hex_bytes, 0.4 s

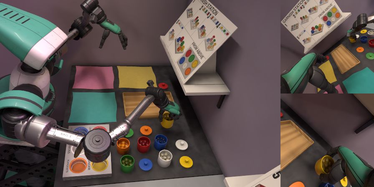R 216 806 797, 0 100 0, 96 0 29, 53, tips 15 11 124, 24 80 125, 6 80 125, -10 42 56, -22 42 51. L -82 556 1020, 0 100 0, -99 0 -12, 96, tips 15 12 123, 21 -106 124, 4 -106 125, -13 -107 122, -28 -104 102. Base. Camera 1694, 6 64 77, 100 -10 0

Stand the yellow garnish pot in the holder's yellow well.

61A4D16FA7FB8076DD996800800800800800800800800800800800800800800800800800800800800800000800800800800800800800800800800800800800800800800800800
